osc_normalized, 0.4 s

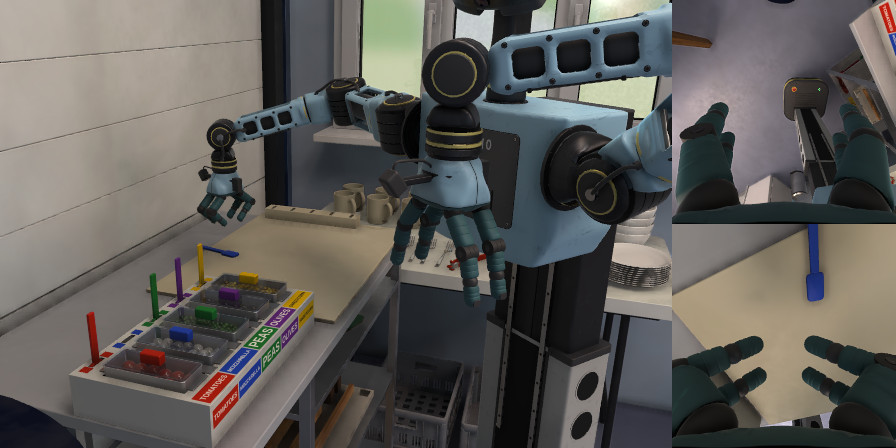R 264 -671 119, 0 1 -100, -94 -33 0, 35, tips 19 -26 110, 19 26 110, -19 26 110, -19 -26 110. L 347 220 338, 0 0 -100, 0 -100 0, 112, tips 19 66 131, 19 -66 131, -19 -66 131, -19 66 131. Base. Camera 805 739 619, -49 -81 -32, -86 51 1

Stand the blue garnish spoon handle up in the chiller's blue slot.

[-0.165, -0.184, -0.343, 0.005, 0.006, 0.139, 0.37, 0.000, 0.000, 0.000, 0.000, 0.000, 0.000, 0.000, 0.000, 0.000, 0.000, 0.000, 0.000, 0.001, -0.002, 0.000, 0.000, 0.000, 0.000, -1.00, 0.000, 0.000, 0.000, 0.000, 0.000, 0.000, 0.000, 0.000, 0.000, 0.000, 0.000, 0.000, 0.000, 0.000, 0.000]
